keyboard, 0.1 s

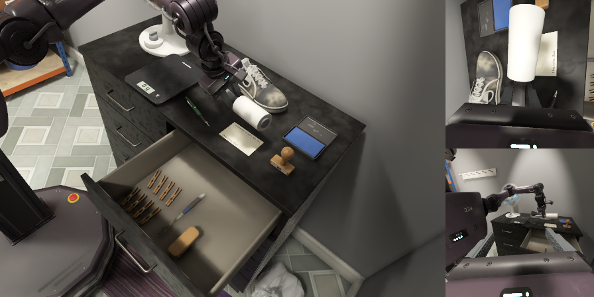R -343 383 142, 33 7 94, 94 -6 -33, 110. L 85 543 622, 43 89 15, -69 43 -59, 24. Camera 802, 8 77 63, 100 -10 0

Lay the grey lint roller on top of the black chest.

L> d8 f7 w7 i1 q2 j2 x24
